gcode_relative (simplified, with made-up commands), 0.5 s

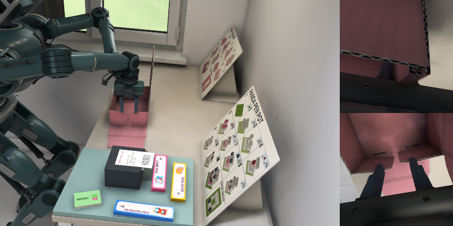R 502 -129 863, 1 3 -100, 100 0 1, 44. L 513 99 802, 51 0 -86, 0 100 0, 11. Base. Camera 586 -1276 1534, 6 86 -51, 100 -3 8

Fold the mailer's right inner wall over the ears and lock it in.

T1 G91 G1 X-21.7 Y-34.7 Z47.5 A0.0 B-0.2 C22.2 S0.4
T2 G91 G1 X0.5 Y0.1 Z8.7 A0.1 B0.0 C0.1 S0.0
